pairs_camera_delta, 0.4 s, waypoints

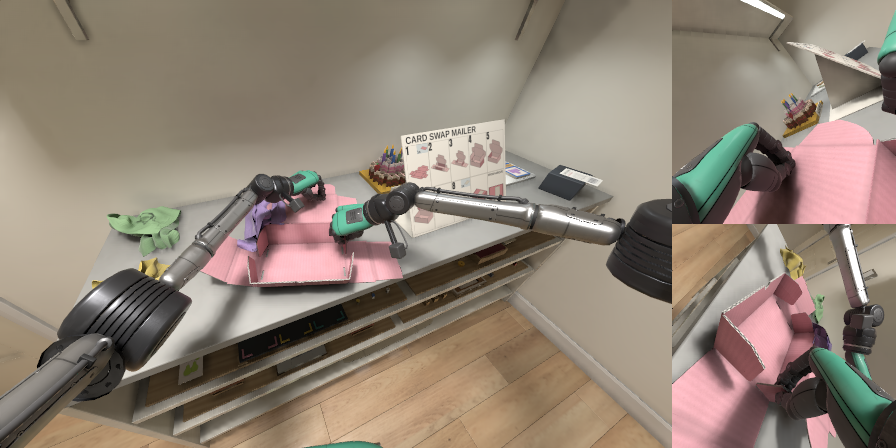R 23 41 616, -4 40 92, -100 1 -5, 0, tips 13 40 124, 23 51 124, 6 51 124, -10 43 56, -22 42 51. L -50 -84 713, 33 39 86, -57 81 -15, 0, tips 15 -47 122, 23 -50 125, 6 -47 124, -11 -43 56, -22 -42 51. Base. Head -6 33. Camera 489, 1 -75 -66

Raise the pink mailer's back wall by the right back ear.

R: position x=+2 y=+10 z=+7 rotation rx=-1.1 ry=+0.4 rz=-0.4 thumb thumb_x=+8 thumb_y=+39 thumb_z=-23 index index_x=-4 index_y=-17 index_z=-9 middle middle_x=-1 middle_y=-20 middle_z=-12 ring ring_x=+0 ring_y=+0 ring_z=+0 little little_x=+0 little_y=+0 little_z=+0 | L: position x=-7 y=+18 z=+13 rotation rx=-1.5 ry=-0.5 rz=+1.5 thumb thumb_x=+6 thumb_y=-33 thumb_z=-22 index index_x=-6 index_y=+20 index_z=-10 middle middle_x=-2 middle_y=+16 middle_z=-11 ring ring_x=+0 ring_y=+0 ring_z=+0 little little_x=+1 little_y=+1 little_z=+1 | head pan=+0.1 tilt=+0.0
